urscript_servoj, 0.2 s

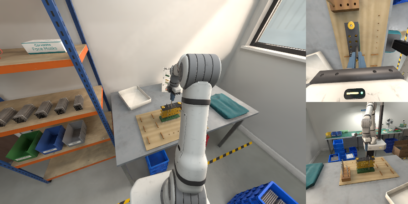R joints 16 25 94 0 62 -114, 584 -150 1069, 0 0 -100, -99 -14 0, 7. Torso joints 518. Base. Camera 7 132 1559, 75 -17 -64, -22 -98 0
servoj([0.2783, 0.4330, 1.6329, -0.0021, 1.0792, -1.9925])
rq_move(238)
set_torso([0.518])
set_base([0.000, 0.000, 0.0000])

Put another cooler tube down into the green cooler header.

servoj([0.2777, 0.4673, 1.6788, -0.0034, 0.9996, -1.9911])
rq_move(254)
